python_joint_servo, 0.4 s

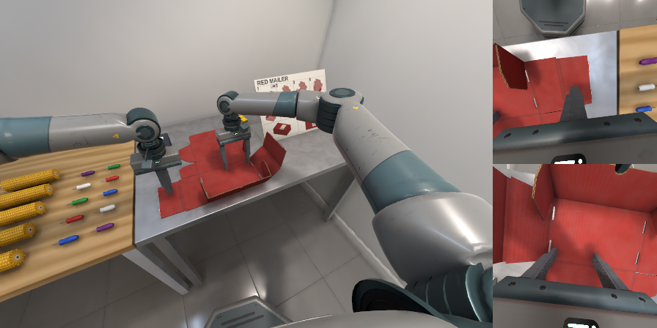R joints 90 22 -98 78 99 -89 45, 655 -118 16, -16 -3 -99, -17 98 0, 90. L joints 97 33 -102 109 -88 84 -95, 562 152 43, 0 6 -100, -18 98 6, 0. Torso joints 661. Base. Camera 132 -21 530, 69 -18 -70, -26 -97 0
right.servo_j([1.578, 0.379, -1.708, 1.354, 1.723, -1.556, 0.789])
right.gripper.move(0.090)
left.servo_j([1.698, 0.581, -1.786, 1.905, -1.532, 1.462, -1.652])
left.gripper.move(0.000)
torso.move(0.661)
base.move(0.000, 0.000, 0.000)

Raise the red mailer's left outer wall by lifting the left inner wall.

right.servo_j([1.562, 0.372, -1.717, 1.342, 1.717, -1.545, 0.781])
left.servo_j([1.671, 0.667, -1.837, 1.975, -1.595, 1.487, -1.663])
